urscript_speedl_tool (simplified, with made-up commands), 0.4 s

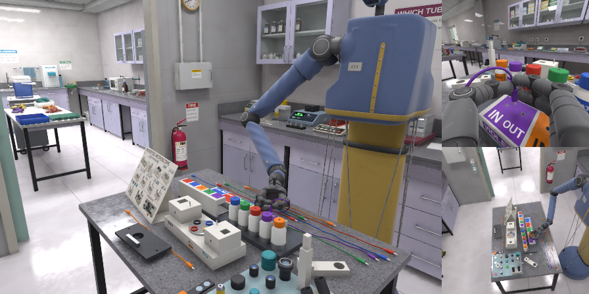R 198 574 1136, -27 5 -96, -96 4 27, 1, tips 0 -15 159, 15 4 160, -15 14 161. Base. Camera 690, 0 27 96, 100 1 0

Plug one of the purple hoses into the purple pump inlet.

speedl(in_tool([-0.004, -0.015, 0.007, 0.00, 0.00, 0.00]), a=5)
rq_move(255)
set_thumb([0.000, 0.000, 0.000])
set_index([0.000, 0.000, 0.000])
set_middle([0.000, 0.000, 0.000])
set_base([0.000, 0.000, 0.000])
